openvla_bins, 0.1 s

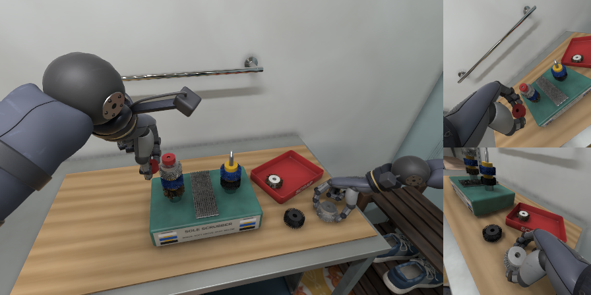R 305 180 676, -34 89 31, -64 -46 61, 49, tips 16 15 124, 23 79 125, 6 80 125, -10 40 64, -21 40 58. L -134 33 445, 0 80 60, 9 60 -80, 24, tips 13 -26 124, 23 -65 125, 6 -66 125, -10 -43 56, -22 -42 51. Base. Camera 576, 0 -80 -60

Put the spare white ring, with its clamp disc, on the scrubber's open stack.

128 123 124 128 128 128 88 128 129 128 128 126 128 128 127 127 128 128 127 128 128 128 128 128 128 128 128 128 25 128 128 128 128 128 128 128 128 128 128 128 128 128 128 128 128 128 128
